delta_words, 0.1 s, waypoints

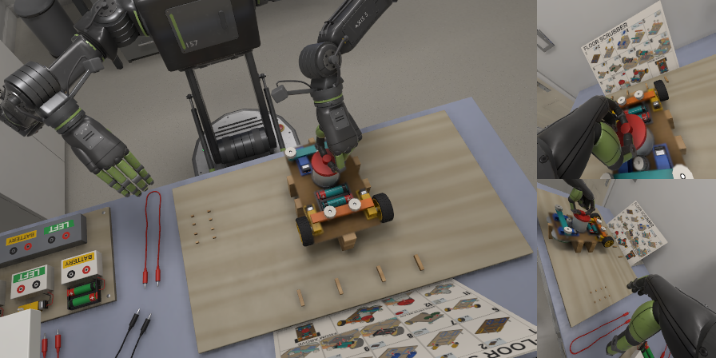R -362 641 371, 0 100 0, 76 0 -65, 96, tips 15 -12 123, 21 106 124, 4 106 125, -13 107 122, -28 104 102. L 54 729 407, -13 98 -12, -49 4 87, 7, tips 18 -31 106, 19 -61 108, 7 -45 63, -11 -43 56, -22 -41 51. Base. Camera 1712, -10 89 45, 99 11 0

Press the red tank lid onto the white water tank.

R near 1 tipaway 0t500500500i500500500m500500500l500500500 L down 11 away 2 tipaway 1 close 7t500492496i502514493m500501501r501500500l500500500 B500500500
